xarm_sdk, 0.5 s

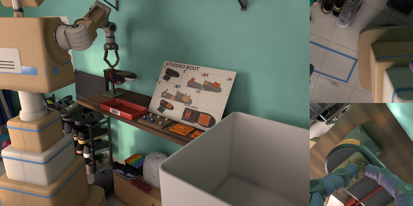R 529 -194 949, 0 -1 -100, 35 -94 1, 6, tips 0 -12 145, 0 11 146. L 272 219 726, 0 0 -100, 0 -100 0, 126, tips 0 75 146, 0 -74 147. Base. Camera -911 -860 1269, 91 24 -35, 25 -97 0
right.set_servo_cartesian([528.8, -193.8, 948.8, 179.6, 0.0, 20.5])
right.set_gripper_position(39)
right.move_thumb(0.0, -11.5, 145.3)
right.move_index(0.0, 10.8, 145.9)
left.set_servo_cartesian([272.2, 218.9, 726.5, 180.0, 0.1, 0.0])
left.set_gripper_position(850)
left.move_thumb(0.0, 74.6, 146.0)
left.move_index(0.0, -74.1, 146.5)
base.move(0.0, 0.0, 0.0)

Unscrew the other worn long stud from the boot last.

right.set_servo_cartesian([527.7, -193.7, 947.9, 179.6, 0.0, 14.9])
right.set_gripper_position(71)
right.move_thumb(0.0, -14.8, 145.5)
right.move_index(0.0, 14.3, 146.3)
left.set_servo_cartesian([272.3, 219.1, 726.4, 180.0, 0.1, 0.0])
base.move(-0.1, 0.1, 0.0)
